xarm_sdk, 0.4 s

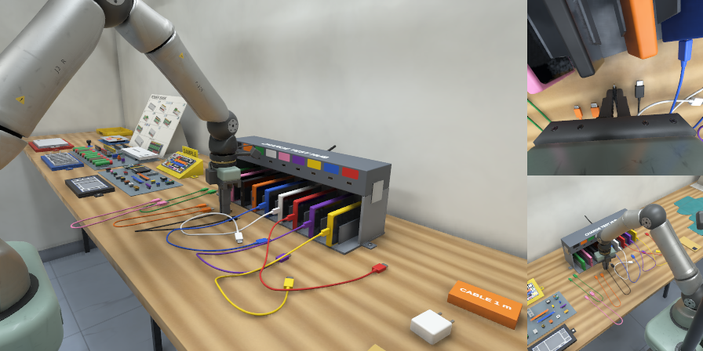R 550 93 15, 0 0 -100, -22 -98 0, 6. Base. Camera 89 -596 344, 63 73 -28, 76 -65 1
arm.set_servo_cartesian([550.4, 92.7, 15.0, -180.0, -0.2, -12.5])
arm.set_gripper_position(45)
base.move(0.0, 0.0, 0.0)

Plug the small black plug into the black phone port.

arm.set_servo_cartesian([559.2, 94.5, 47.6, -180.0, -0.2, -3.7])
arm.set_gripper_position(0)
base.move(0.0, 0.1, 0.0)
